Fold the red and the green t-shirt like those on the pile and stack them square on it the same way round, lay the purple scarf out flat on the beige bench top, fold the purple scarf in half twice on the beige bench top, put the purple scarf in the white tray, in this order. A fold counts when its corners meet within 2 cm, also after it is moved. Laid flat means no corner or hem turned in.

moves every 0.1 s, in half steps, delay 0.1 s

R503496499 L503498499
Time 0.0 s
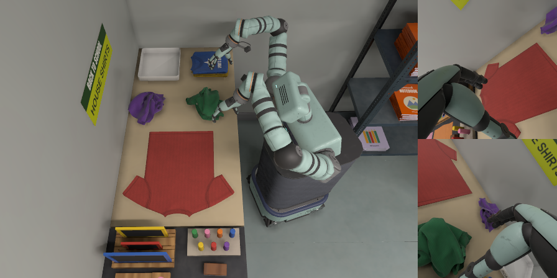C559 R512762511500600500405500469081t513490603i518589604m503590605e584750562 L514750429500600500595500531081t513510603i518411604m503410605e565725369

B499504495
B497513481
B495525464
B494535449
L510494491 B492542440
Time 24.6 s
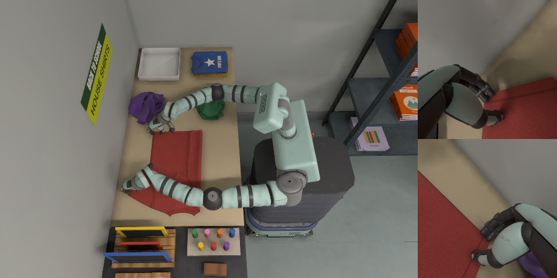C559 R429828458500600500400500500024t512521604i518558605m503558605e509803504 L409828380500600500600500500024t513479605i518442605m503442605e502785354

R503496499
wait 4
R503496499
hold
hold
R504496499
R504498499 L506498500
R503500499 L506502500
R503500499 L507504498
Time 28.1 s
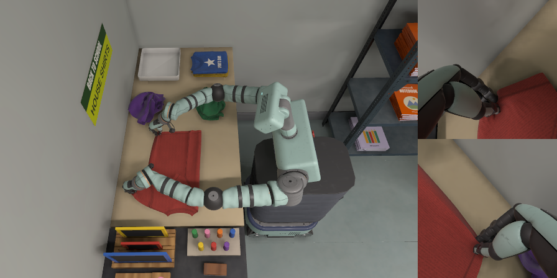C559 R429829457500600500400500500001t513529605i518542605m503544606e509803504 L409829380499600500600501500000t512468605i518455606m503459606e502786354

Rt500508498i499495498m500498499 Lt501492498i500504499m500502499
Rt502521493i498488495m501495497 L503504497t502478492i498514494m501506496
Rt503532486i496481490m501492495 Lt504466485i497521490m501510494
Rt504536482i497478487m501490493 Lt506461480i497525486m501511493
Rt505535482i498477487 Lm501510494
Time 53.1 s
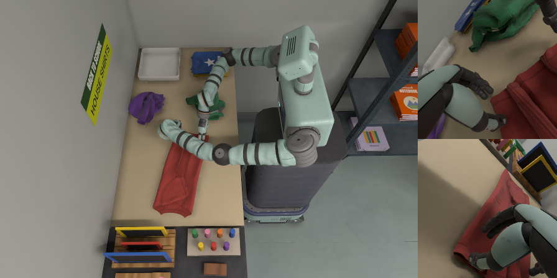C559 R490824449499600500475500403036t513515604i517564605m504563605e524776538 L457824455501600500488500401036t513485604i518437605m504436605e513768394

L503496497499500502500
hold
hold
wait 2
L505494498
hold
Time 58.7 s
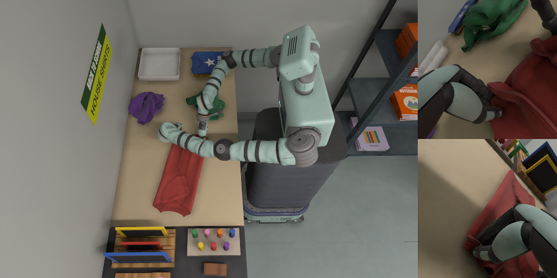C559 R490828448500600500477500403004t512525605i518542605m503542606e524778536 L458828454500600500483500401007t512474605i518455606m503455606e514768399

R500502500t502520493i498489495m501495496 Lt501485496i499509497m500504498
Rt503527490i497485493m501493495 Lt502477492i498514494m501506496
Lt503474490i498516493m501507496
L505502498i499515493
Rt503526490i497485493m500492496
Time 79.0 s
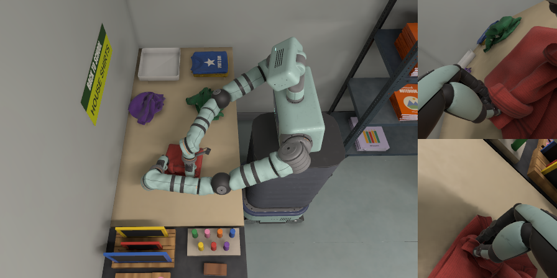C559 R478824399508595531478532408002t512526605i518540605m503541606e512776472 L447822409505596529488529405001t513471605i518457606m505457606e511785370

Re506502496 L508490503e497494508
hold
hold
hold
hold
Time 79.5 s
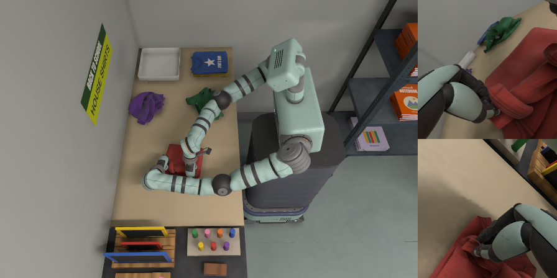C559 R478823398507595531478531408002t512526605i518540605m503541606e512778472 L447821409504595530487530405001t513471605i518457606m505457606e512788370

hold
R503496503
R503496503499500502500 L504498499
R503498499497500501500 L503504492498498499500
R502500494496502501500e501496498 L502508488496496501500
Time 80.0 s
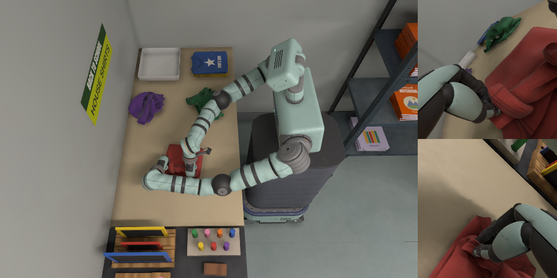C559 R478823398507595530478531407002t512526605i518540605m503541606e512778472 L447821409504595530488530405001t513471605i518457606m505457606e512788370

R503500492495502502500e498492499 L501510485496496501500
R504498495495500502500e498494499 L500510487497496501500
Re499498497
R504498501
L504496501498500499500
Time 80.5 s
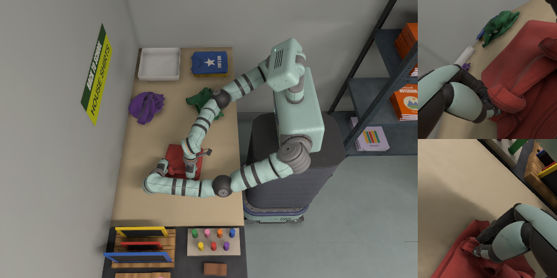C559 R478824397506596527477528407002t512526605i518540605m503541606e511777472 L446824405502596528490528404001t513471605i518458606m505457606e512788369

hold
hold
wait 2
R503498503 L504498506
R504498506
hold
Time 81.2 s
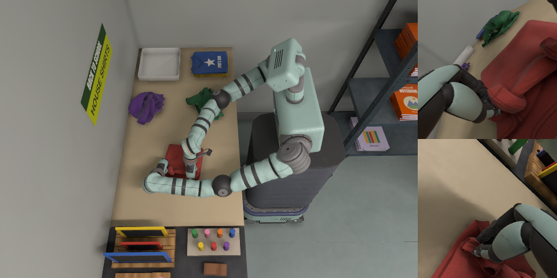C559 R479824397506596527477528407002t512526605i518540605m503541606e511778473 L446824406503596527490527404001t513471605i518458605m505457606e512788369

L503496503
hold
hold
R503496503496500501500 L506496502497500501500
R502496505493500502500t503519493i499492496m501498497 L506496502493500502500t502483494i499508497m499502498
R502496505491500501500t502502498i500512502m500511500 L504494501491500501500t501500499i500490501m499489500
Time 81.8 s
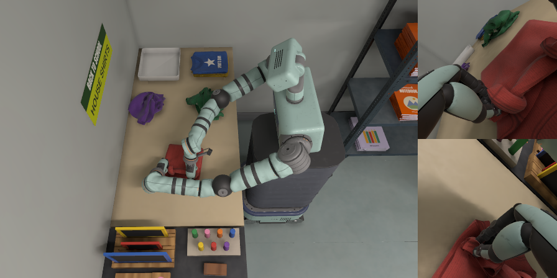C559 R479824397506596526477526406002t512526605i518540605m503541606e511778474 L446824406503596526490526404001t513471605i518458605m505457606e512788369

R502496505491500501500t501488499i500522501m500520500 L504494501491500501500t500514499i500479500m499481500
R502496505490500503500t501484500i500523500m500518500 L506496502491502501500t500517500i500480500
R502496505490500503500t500482500i499519498m500514499 L506496502491502501500t500518500i500482498m500485499
R504496506491500501500t500491500i500509499m500509499 L504494501491500501500t500508500i500492499m500493499
R505496504491500501500t500498500i500503500m500505500 L504494501491500501500
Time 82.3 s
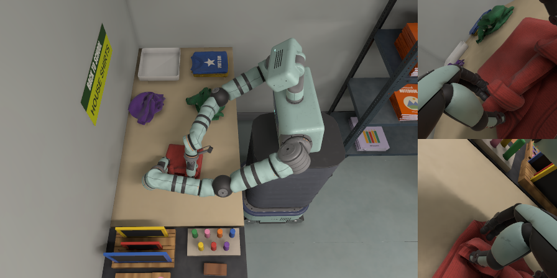C559 R479824397504599517477517404038t513513605i518565605m503562605e510782480 L446824406502599517489517402038t513487605i518435605m503436605e512788368

R502496505491500501500 L503494503491500501500m500499500
R502496505491500501500 L503494503491500501500
L504496501i500501500
R503496503497500501500
hold
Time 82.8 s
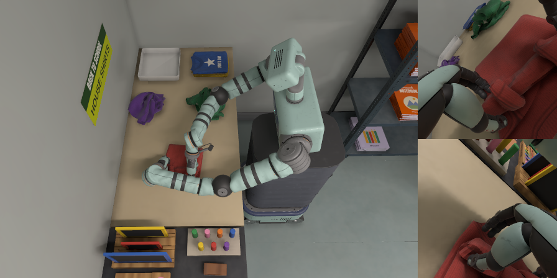C559 R479823398503599510477511403041t513512605i518566606m503566605e510784483 L446823405501599511489511401041t513488604i518434605m503434605e512787368

hold
hold
R499498502493500502500 L506496502494502500500
R497498503486500504500 L508496503487502502500
R496498505482500504500 L506498500480500502500
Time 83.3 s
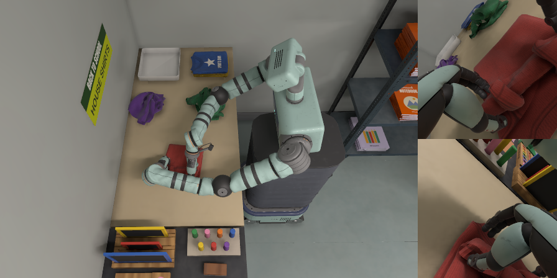C559 R478823398502600506476507403041t513513605i518566606m503566605e510785484 L447823405501600508488508401041t513488604i518435605m503434605e512787368

R496500505479500506500 L506498496478500503500
R495500502482500504500 L504496493478500503500
R496498499484500503500 L504496489483500501500
R498498493 L503496484
R497498484497500501500 L502498482497500501500
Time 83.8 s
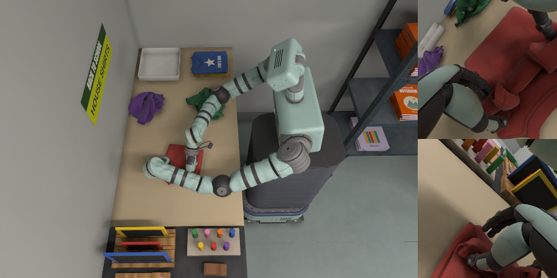C559 R477824397498600490476490403041t513512605i518566606m503566605e512791490 L447824402499600490488490401041t513488604i518435605m503434605e512786368

R498496476t500501500 L500498477
R499496472 L498496474
R500496477 L497496478
R501496484 L499496485
R503496492
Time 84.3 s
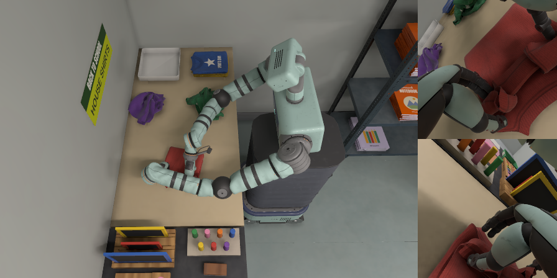C559 R476824390498600490476490403041t513513605i518566606m503566605e513790483 L446824396499599490488490401041t513488604i518435605m503434605e512785366

hold
hold
hold
R500492500t500501499 L503490499
R501486498 L503484497
R499482496 L502482494
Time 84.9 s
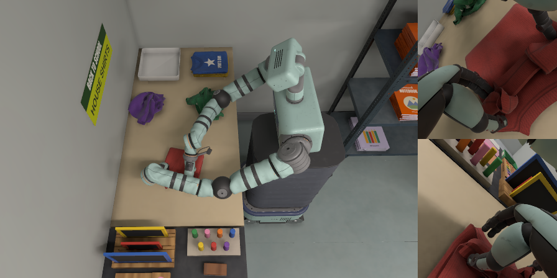C559 R475823389498599490476490403040t513513604i518566606m503566605e513789482 L446823395499599490488490401041t513488604i518435605m503434605e512785365

R499482491499500502500 L501482490
R500486487t500499501 L501484485
R499490483 L499490483
R499494483 L500494481
R499496483e498482480 L500496481
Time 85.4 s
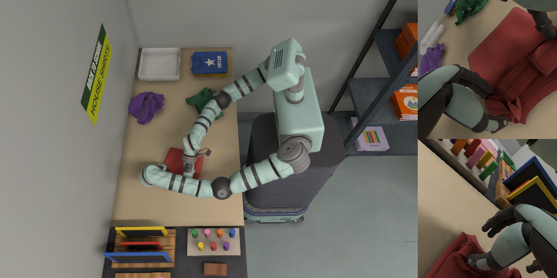C559 R474820386497599490476490403041t513513605i518566606m503566605e513786478 L445820391499599490488490401041t513488604i518435605m503434605e511782364

R499498485e497480484 L501498485
R499498491e498484487 L501498492
L503496497
hold
hold
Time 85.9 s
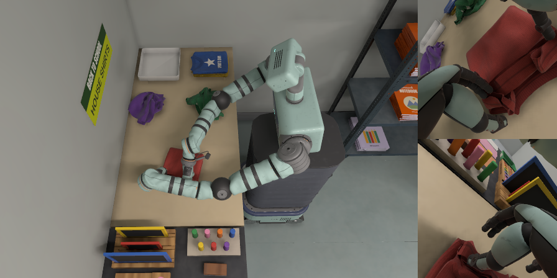C559 R474821382497599490476490403041t513513605i518566606m503566605e512782475 L444820388499599490488490401041t513488604i518435605m503434605e511782363

hold
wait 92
R506494508493500502500 L503494510494500500500
R508490513487500502500 L505492516487500502500
R511492518482500504500 L506492521482500502500
R510496520479500506500 L506494521480500504500
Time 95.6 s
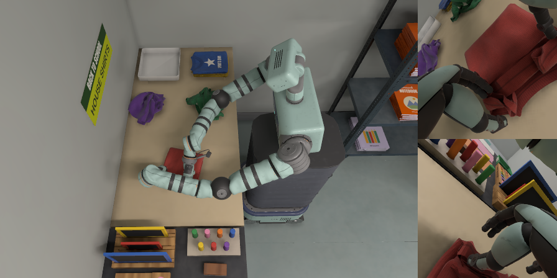C559 R475820384496599483477483404041t513513605i518566606m503566605e512785478 L444820390498599483488483402041t513488604i518435605m503434605e511782364

R509504518477500505500 L504502518478500503500
R506510513477500505500 L504510512478500503500
R503508503486500504500 L504508501485500501500
R501504492494500500500 L503502491494500500500
R499500483498500499500 L501498484
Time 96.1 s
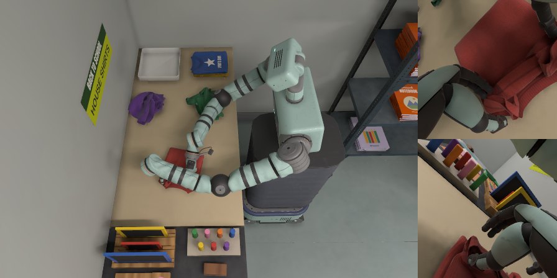C559 R475822386492594467478466409041t513513605i518566606m503566605e514794488 L444822392496594466489466407041t513488604i518435605m503434605e510782367

R501496479 L501498479
R498492480 L498492480
R499490485 L499488483
R499488491 L502488488
R500488494 L502490494
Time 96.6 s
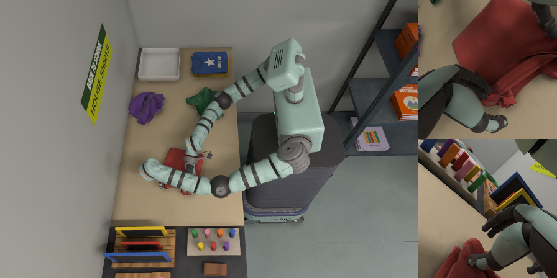C559 R474821381492594467477466409041t513513605i518566606m503566605e515792482 L443821386496594466489466407041t513488604i518435605m503434605e510781365

R503492497 L503492499
hold
hold
hold
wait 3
R496496505 L503496499
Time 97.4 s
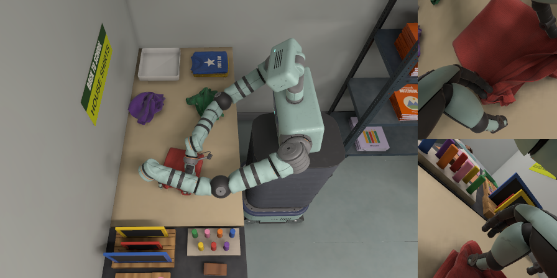C559 R474820380492594467478466409041t513513605i518566606m503566605e514792481 L443820386496594466489466407041t513488604i518435605m503434605e510780365

R490496509 L501494496
R486496510 L502494494
R482494511 L501494492497498501500
R480494510 L501494492
R480496508 L502494494
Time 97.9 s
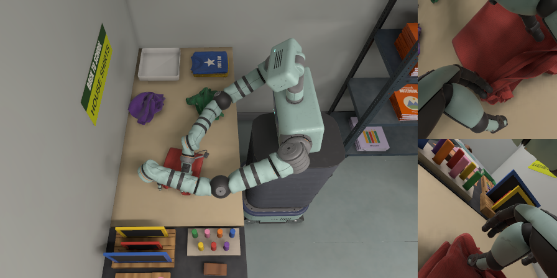C559 R470820381492594467478466409041t513513605i518566606m503566605e514790481 L443820384496594465489465407041t513488604i518435605m503434605e510779364

R478496507 L502496494
R475496506 L500496494
R475498506 L502496494
R479498506 L502496494
R482496502 L502496494
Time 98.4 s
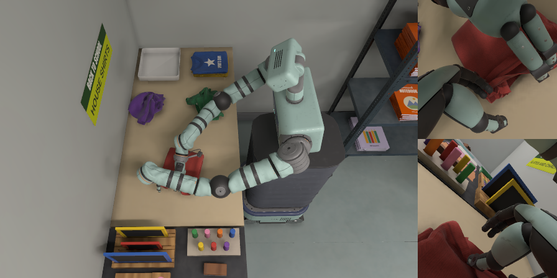C559 R463820383492594467478466409041t513513605i518566606m503566605e513787478 L442820382496594465489465407041t513488604i518435605m503434605e510778364

R485496501e498478482 L504494495
R487496495e498474476 L503494492
R489496490e504472463 L503496492
R492494480e510464451 L503496492
R495494477e517458438 L503494492
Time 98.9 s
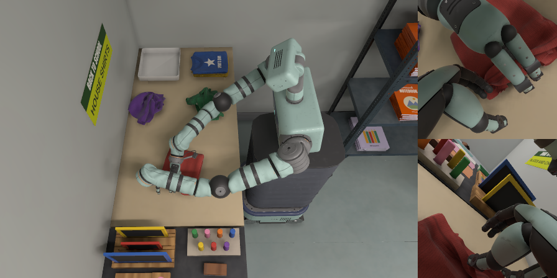C559 R458820380492594466478466409041t513513605i518566606m503566605e514780469 L441820379496594465489465407041t513488604i518435605m503434605e509777364

R497494484 L504494495
R503494492
L504496501
hold
hold
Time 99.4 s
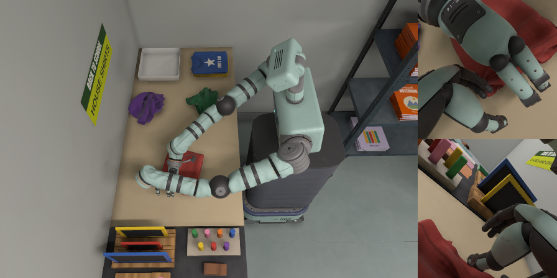C559 R456820376492594467478466409041t513513605i518566606m503566605e517774461 L441820378496594465490465407041t513488604i518435605m503434605e509777364

hold
hold
hold
R516474514502504501500t500495500i500505500m500505500 L504480499506500500500t500505500i500494500m500494500
R534462524504508499500t500489500i500511500m500511500e451518602 L504466495511498499500t500511500i500488500m500489500
R554460535507508498500t500489500i500511500m500511500 L503454497515498499500t500516500i500484500m500484500
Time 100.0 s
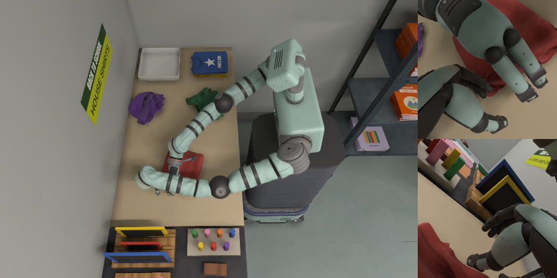C559 R458817378491594468476467409045t513511605i518568606m503568605e514777466 L441817377496595469490468406045t513489604i518432605m503432605e509776363

R563454545510510497500 L506448496520496498500t500517499i500483499m500482500
R559456550510512497500 L508452494520494498500t500514499i500487499m500486500
R549464555508514496500e481482568 L507462498515494499500
R541466558506516496500 L506468502511494499500t500504499
R538468562503516497500 L507470504506492500500
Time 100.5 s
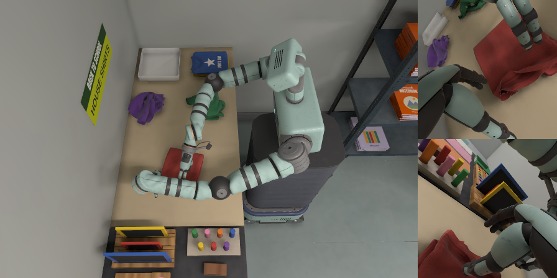C559 R472807391489597476464474410063t513501605i518577606m503578605e504770491 L441807377499599484494484402081t513510603i518411604m503411605e509772360

R537470565503516497500 L510472508506492500500
R536472567503516497500 L516474510506492500500
R535472571503518497500 L518474510506492502500
R534474575503518497500 L520476511506492502500
R530476578503516497500 L521478513504492499500
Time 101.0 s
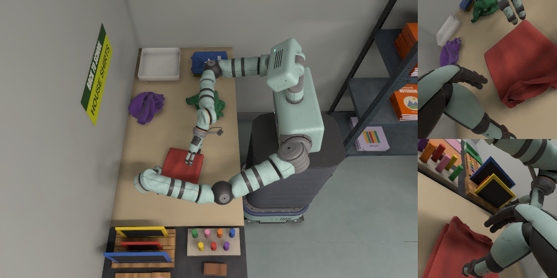C559 R481800409488597480449477417064t513501605i518577606m503578605e503767509 L444800379499599489502489401081t513510603i518411604m503411605e511773356

R527478581503516497500 L522480516505492498500
R524480584503518499500 L523480518506490500500
R523482588504518499500 L525482519506490500500
R522484592505516498500 L528484522506492500500
R516486594503516497500 L530488525506492500500
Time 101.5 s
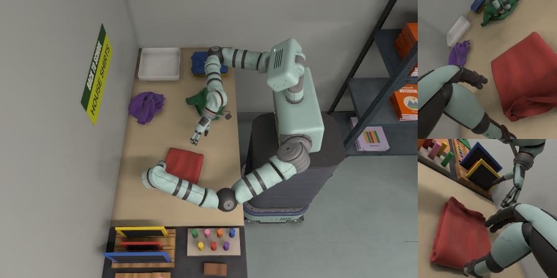C559 R488796432486598484436479426064t513501605i518577606m503578605e507763528 L450796383500600494510494401081t513510603i518411604m503411605e515777350

R513488599503518497500 L530490525506492500500
R510490601505516498500 L531490527506492500500
R505492584503514499500 L526494524504494499500
R503496560503510499500 L519496517504496499500
R502496532
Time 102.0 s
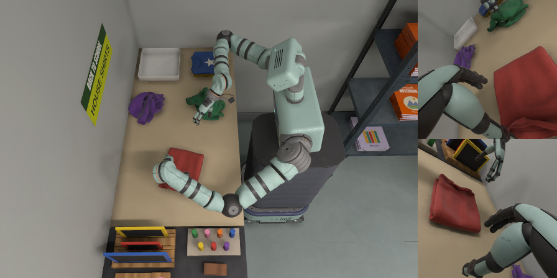C559 R490794456486598488426481435064t513501605i518577606m503578605e519757550 L457794390500600499517499401081t513510603i518411604m503411605e519782346

L504498501
hold
hold
R502498501
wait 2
L501498498
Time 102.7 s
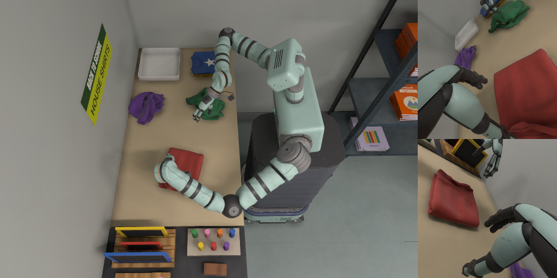C559 R490794459486598489425482436064t513501605i518577606m503578605e522756553 L458794391500600500517500402081t513510603i518411604m503411605e520783345

hold
hold
hold
B497501500
B486503499
B471507499
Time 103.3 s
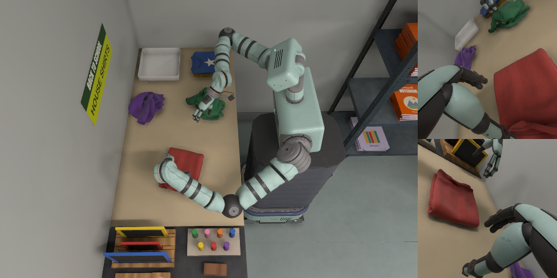C559 R490794459486598489425483436064t513501605i518577606m503578605e522756553 L457794391500600500517500402081t513510603i518411604m503411605e520782345

B458510499
B452511499
B453511499
B462509499
B476505499
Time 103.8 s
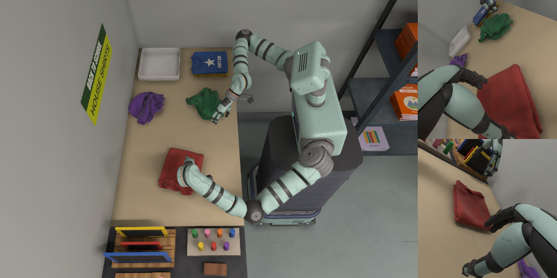C559 R514793454485598489425482436064t513501605i518577606m503578605e544756548 L481793386499600500517500401081t513510603i518411604m503411605e542782340

hold
hold
hold
hold
hold
